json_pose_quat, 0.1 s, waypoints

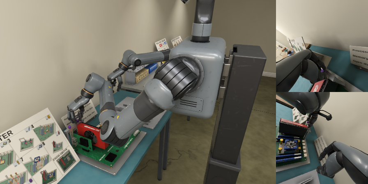R 533 -185 209, 0 0 -100, 74 67 0, 7, tips 16 30 124, 25 63 125, 6 44 74, -13 40 67. L 592 104 153, 0 0 -100, -55 -84 0, 8, tips 17 -35 124, 24 -58 126, 6 -59 125, -13 -40 67. Base. Camera -33 741 702, 37 -83 -43, -91 -41 0
{"right": {"position": [0.533, -0.185, 0.209], "rotation": [0.000, 0.407, 0.913, 0.001], "gripper": 0.007, "thumb": [0.016, 0.030, 0.124], "index": [0.025, 0.063, 0.125], "middle": [0.006, 0.044, 0.074], "ring": [-0.013, 0.040, 0.067]}, "left": {"position": [0.592, 0.104, 0.153], "rotation": [0.001, -0.958, 0.285, -0.001], "gripper": 0.008, "thumb": [0.017, -0.035, 0.124], "index": [0.024, -0.058, 0.126], "middle": [0.006, -0.059, 0.125], "ring": [-0.013, -0.040, 0.067]}, "base": [0.000, 0.000, 0.000]}

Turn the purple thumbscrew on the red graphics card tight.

{"right": {"position": [0.534, -0.185, 0.209], "rotation": [-0.001, 0.413, 0.911, -0.002], "gripper": 0.008, "thumb": [0.016, 0.029, 0.124], "index": [0.025, 0.062, 0.125], "middle": [0.006, 0.044, 0.075], "ring": [-0.013, 0.041, 0.066]}, "left": {"position": [0.592, 0.105, 0.153], "rotation": [0.000, -0.941, 0.338, 0.003], "gripper": 0.000, "thumb": [0.018, -0.043, 0.122], "index": [0.023, -0.050, 0.124], "middle": [0.006, -0.055, 0.124]}}
